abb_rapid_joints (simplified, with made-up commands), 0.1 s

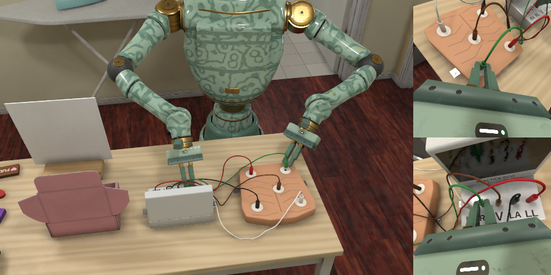R joints 84 32 -97 87 53 -55 76, 654 -122 71, 66 19 -72, 28 -96 0, 11. L joints 51 60 -64 115 59 -44 33, 527 200 69, 58 -45 -67, -61 -79 0, 11. Torso joints 299. Base. Camera 1572 27 1080, -75 -7 -66, -8 100 -2
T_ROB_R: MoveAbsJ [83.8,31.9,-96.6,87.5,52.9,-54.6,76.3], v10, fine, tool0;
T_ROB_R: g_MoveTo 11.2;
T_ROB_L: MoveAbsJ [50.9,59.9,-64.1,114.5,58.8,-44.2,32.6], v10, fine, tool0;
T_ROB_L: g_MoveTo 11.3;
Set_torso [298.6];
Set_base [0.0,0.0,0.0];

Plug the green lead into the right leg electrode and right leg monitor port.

T_ROB_R: MoveAbsJ [83.2,31.7,-96.6,86.9,52.1,-54.1,76.3], v30, fine, tool0;
T_ROB_R: g_MoveTo 0.0;
T_ROB_L: MoveAbsJ [50.0,59.7,-64.0,114.2,57.4,-43.5,32.6], v40, fine, tool0;
T_ROB_L: g_MoveTo 0.3;
Set_base [0.0,0.1,0.0];
